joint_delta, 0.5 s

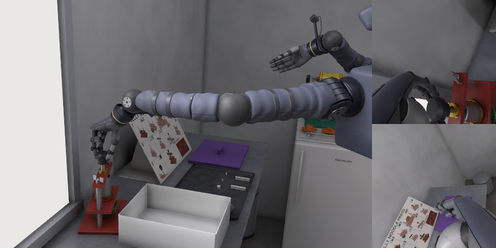R joints 95 12 -64 122 47 -99 162, 458 109 503, 38 84 -38, 81 -50 -30, 96, tips 15 -12 123, 21 106 124, 4 106 125, -13 107 122, -28 104 102. L joints 40 89 -44 56 87 -46 -19, 427 814 232, -8 27 -96, -95 -31 0, 39, tips 13 -19 124, 23 -73 125, 5 -74 125, -10 -43 56, -22 -42 51. Torso joints 848. Base. Camera -732 1150 711, 84 -46 -30, -47 -88 4

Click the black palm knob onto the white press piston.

R501491495487497503497500t500500500 L490473493466511521478485t506452479i498525492m501526490r500500500l500500500 B500500500
